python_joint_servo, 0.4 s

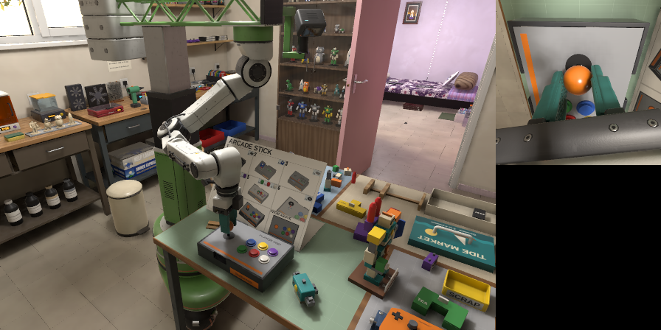R joints 135 57 -95 107 -123 95 149, 447 -368 94, 0 0 -100, -7 100 0, 33. Torso joints 513. Base. Camera 903 -1016 686, -46 78 -43, 86 50 -1
arm.servo_j([2.349, 0.996, -1.661, 1.876, -2.149, 1.664, 2.596])
arm.gripper.move(0.033)
torso.move(0.513)
base.move(0.000, 0.000, 0.000)

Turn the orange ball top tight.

arm.servo_j([2.367, 0.924, -1.607, 1.878, -2.203, 1.728, 2.944])
arm.gripper.move(0.028)
